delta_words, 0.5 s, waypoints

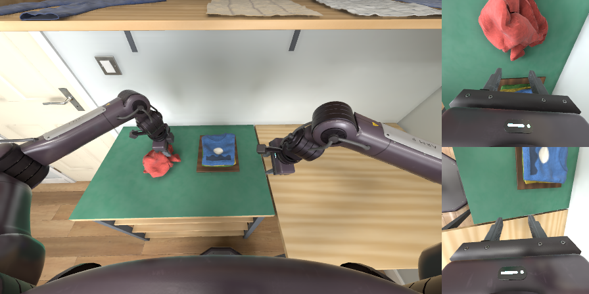R 176 468 309, -16 93 34, -4 -35 94, 55. L -240 526 435, -1 96 26, -4 -26 96, 59. Base. Head 0 50. Camera 1489, 0 77 64, 100 0 0

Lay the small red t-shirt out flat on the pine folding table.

R right 2 near 3 tipaway 0 L left 3 down 1 away 1 tipaway 0 open 3 B500500500
